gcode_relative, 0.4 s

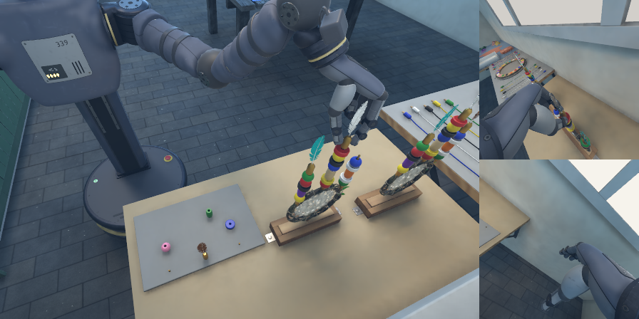R 540 -220 1035, 0 0 -100, 100 0 0, 96, tips 15 -12 123, 21 106 124, 4 106 125, -13 107 122, -28 104 102. L 713 477 1059, 31 -15 -94, -45 -89 0, 5, tips 15 -32 125, 16 -58 126, 7 -45 63, -10 -42 56, -22 -41 51. Base. Camera 907 179 1362, -57 27 -77, 41 91 2

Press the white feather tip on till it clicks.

T2 G91 G1 X0.0 Y-2.0 Z8.3 A0.0 B0.0 C0.0 S7.2
T2 M100 (thumb) -0.2 0.1 0.1
T2 M100 (index) -1.2 -3.2 0.0
T2 M100 (middle) 0.0 1.0 5.1
T2 M100 (ring) 0.2 -0.4 3.1
T2 M100 (little) -0.4 0.0 3.1
